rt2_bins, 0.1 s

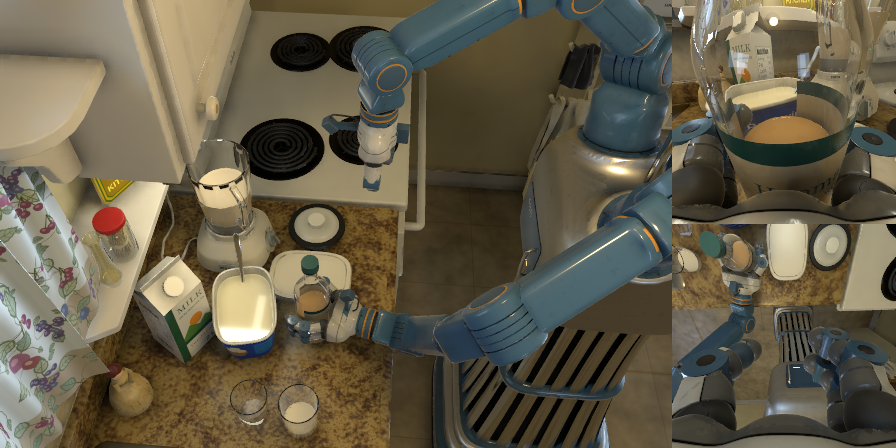R 504 89 391, 0 0 -100, -9 -100 0, 42, tips 0 -33 116, 15 32 117, -15 32 117. L 631 197 92, 98 -21 0, -21 -98 0, 62, tips 0 43 116, 15 -41 117, -15 -41 117. Camera 497 829 1190, 6 -61 -79, -100 -9 -1

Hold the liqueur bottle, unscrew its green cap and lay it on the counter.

0 128 130 126 128 128 115 161 128 128 128 128 128 128 128 128 128 128 128 128 128 128 128 131 128 130 128 128 129 128 128 129 128
